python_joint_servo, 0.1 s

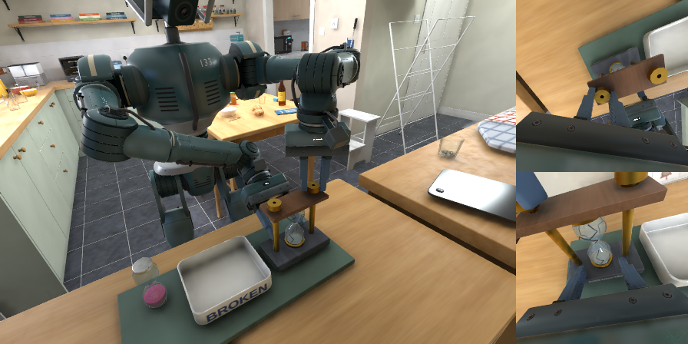R joints 85 -3 -115 95 -155 81 113, 500 91 47, 83 8 -55, 9 -100 0, 60. L joints 94 29 -87 81 -87 96 -158, 527 140 161, -1 0 -100, -49 -87 0, 26. Torso joints 425. Base. Camera 875 -125 437, -80 34 -49, 42 90 -7
right.servo_j([1.486, -0.044, -2.008, 1.659, -2.711, 1.411, 1.973])
right.gripper.move(0.060)
left.servo_j([1.633, 0.512, -1.512, 1.415, -1.524, 1.670, -2.751])
left.gripper.move(0.026)
torso.move(0.425)
base.move(0.000, 0.000, 0.000)

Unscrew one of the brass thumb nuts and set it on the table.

right.servo_j([1.477, -0.040, -2.010, 1.654, -2.705, 1.396, 1.975])
left.servo_j([1.633, 0.511, -1.514, 1.413, -1.524, 1.665, -2.256])
left.gripper.move(0.022)
